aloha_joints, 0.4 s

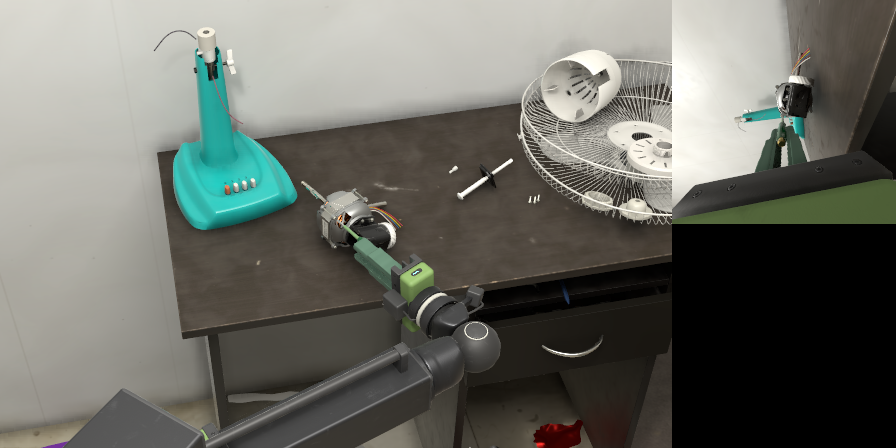R joints 115 273 88 -96 -4, -49 -801 74, 94 -33 -3, -5 -5 -100, 11. Torso joints 331. Camera -718 263 1314, 41 -60 -68, -83 -55 -1
[2.014, 0.273, 1.543, -1.678, -0.067, 0.10, 0.331]

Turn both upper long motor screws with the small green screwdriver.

[2.013, 0.275, 1.570, -1.676, 0.750, 0.00, 0.331]
